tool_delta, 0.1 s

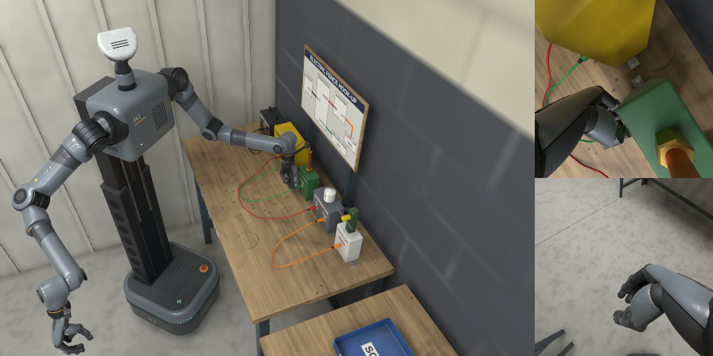R -592 1284 628, 57 82 8, -64 50 -59, 23, tips 17 27 123, 25 66 125, 6 67 124, -13 40 67. L 119 1322 1387, 31 64 -70, 34 -76 -55, 4, tips 15 -37 123, 25 -59 125, 6 -57 124, -14 -43 57. Base. Camera 2246, 0 68 74, 100 1 0

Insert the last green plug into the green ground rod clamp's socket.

R500500500500500500499t500500500i500500500m500500500r500501500 L504501499500500500496t510453469i498528486m500523486r500501501 B500500500
